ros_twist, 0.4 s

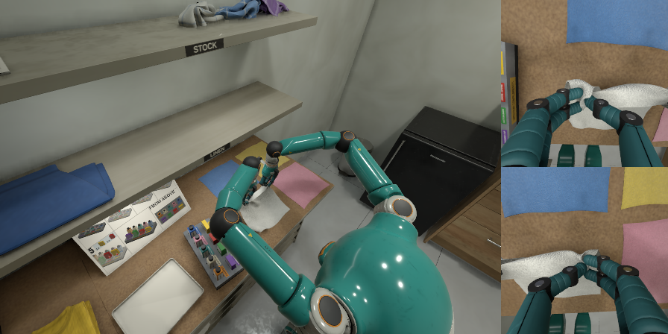R 577 -114 111, 7 0 -100, 4 -100 0, 0, tips 0 -5 142, 12 7 145, -12 6 144. L 569 27 112, 6 0 -100, 4 -100 1, 0, tips 0 8 143, 12 -10 145, -12 -9 144. Base. Camera 115 475 949, 50 -51 -70, -68 -73 5

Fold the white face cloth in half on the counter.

right_twist: {linear: {x: 0.081, y: 0.000, z: -0.052}, angular: {x: 0.00, y: -0.06, z: 0.00}}
right_gripper: {position: 0.000}
right_thumb: {thumb_x: 0.000, thumb_y: 0.000, thumb_z: 0.000}
right_index: {index_x: 0.000, index_y: 0.000, index_z: 0.000}
right_middle: {middle_x: 0.000, middle_y: 0.000, middle_z: 0.000}
left_twist: {linear: {x: 0.081, y: 0.004, z: -0.052}, angular: {x: 0.00, y: -0.06, z: 0.00}}
left_gripper: {position: 0.000}
left_thumb: {thumb_x: 0.000, thumb_y: 0.000, thumb_z: 0.000}
left_index: {index_x: 0.000, index_y: 0.000, index_z: 0.000}
left_middle: {middle_x: 0.000, middle_y: 0.000, middle_z: 0.000}
cmd_vel: {linear: {x: 0.000, y: 0.000}, angular: {z: 0.000}}
